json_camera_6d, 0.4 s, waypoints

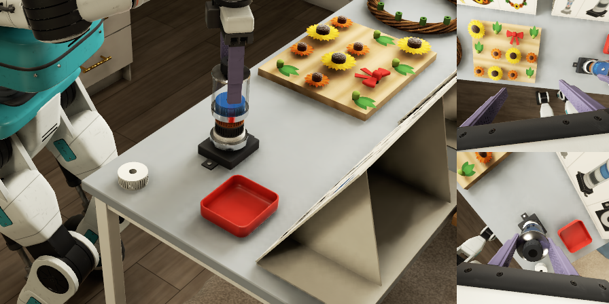R 4 -120 1355, -2 79 61, 16 61 -78, 67. L 130 -357 1489, -3 79 61, -40 55 -73, 128. Camera 889, 3 -79 -61
{"right": {"position": [0.004, -0.120, 1.355], "rotation": [0.987, -0.078, 0.139, 0.157, 0.609, -0.777], "gripper": 0.067}, "left": {"position": [0.130, -0.357, 1.489], "rotation": [0.917, 0.266, -0.298, -0.399, 0.555, -0.730], "gripper": 0.128}}

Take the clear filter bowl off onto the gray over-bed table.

{"right": {"position": [-0.033, -0.164, 1.329], "rotation": [0.987, -0.076, 0.140, 0.157, 0.609, -0.778], "gripper": 0.058}, "left": {"position": [0.130, -0.357, 1.489], "rotation": [0.915, 0.268, -0.301, -0.402, 0.553, -0.729], "gripper": 0.128}}
